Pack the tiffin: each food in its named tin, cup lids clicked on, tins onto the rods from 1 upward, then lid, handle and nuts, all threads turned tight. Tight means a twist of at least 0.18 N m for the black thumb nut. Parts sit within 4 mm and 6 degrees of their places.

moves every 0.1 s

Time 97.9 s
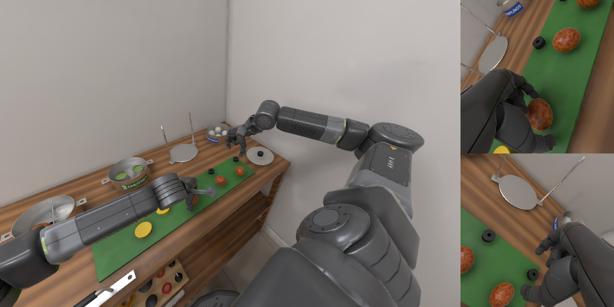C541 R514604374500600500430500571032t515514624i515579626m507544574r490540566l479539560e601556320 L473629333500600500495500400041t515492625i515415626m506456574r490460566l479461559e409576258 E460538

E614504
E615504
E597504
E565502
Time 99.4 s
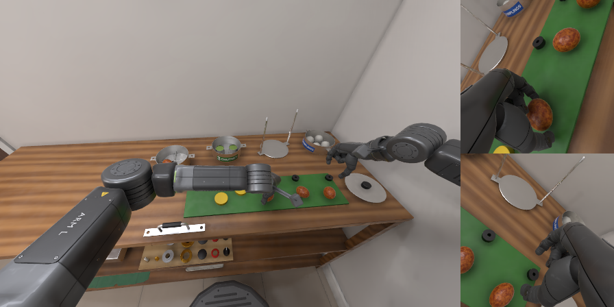C543 R593603341500600500481500598032t515514624i515579626m507544574r490540566l479539560e635555248 L536629330500600500440500420033t515487625i515421626m506456574r490460566l479461559e441575303 E494539

Lt500497500i500505500
Lt500497500i500505500
Lt500496500i500505500
Lt500498500i500502500
Lt500494499i500506499m500500498r500500498l500500498
Lm500500497r500500497
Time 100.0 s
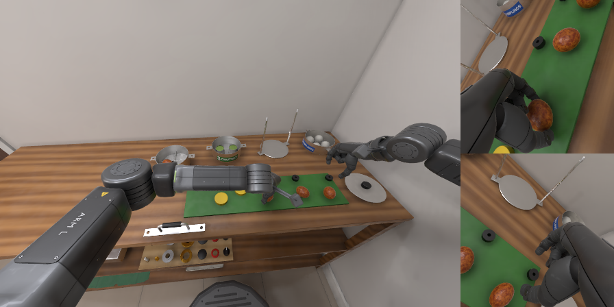C543 R593603341500600500481500598032t515514624i515579626m507544574r490540566l479539560e635555248 L536629330500600500440500420029t515484625i515425626m506456574r490460566l479461559e441575303 E494539

Lt500493499i500507499m500500497r500500497l500500497
Lm500500497r500500497
L499490500m500500497r500500497l500500498
L499480500i501506499m500500497l500499498e500487503
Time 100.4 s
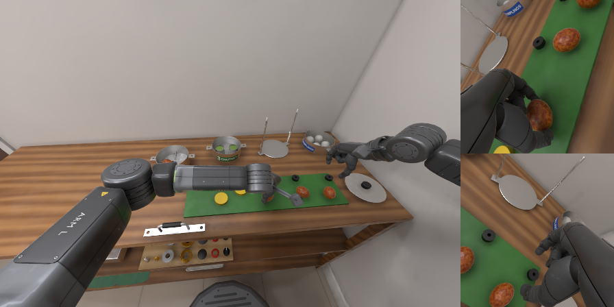C543 R593603341500600500481500598032t515514624i515579626m507544574r490540566l479539560e635555248 L536627330500600500440500420028t515484624i514425625m506456570r490460562l479460556e441575304 E494539

L492479503e493485503
L481483508m500500498r500499498l500499498
L466489516
L454492521
